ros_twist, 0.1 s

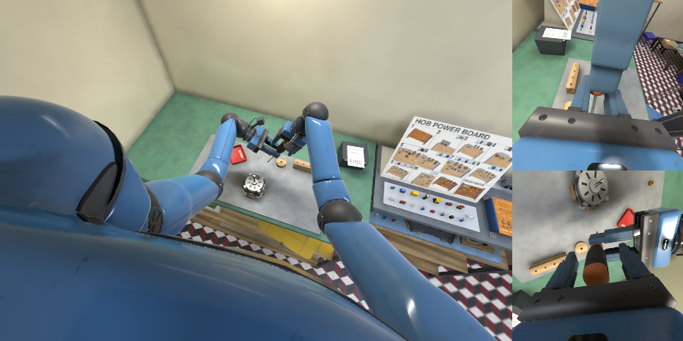R 580 146 232, -3 37 -93, -6 93 37, 72. L 578 160 196, 6 -90 -42, -100 -7 0, 26. Base. Head 25 60. Camera 90 28 912, 45 21 -87, 43 -90 0

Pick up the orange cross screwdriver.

right_twist: {linear: {x: -0.008, y: 0.002, z: -0.006}, angular: {x: 0.00, y: 0.00, z: 0.00}}
right_gripper: {position: 0.066}
left_twist: {linear: {x: 0.000, y: 0.000, z: 0.000}, angular: {x: 0.00, y: 0.00, z: 0.00}}
left_gripper: {position: 0.013}
cmd_vel: {linear: {x: 0.000, y: 0.000}, angular: {z: 0.00}}
head: {pan: 0.00, tilt: 0.00}
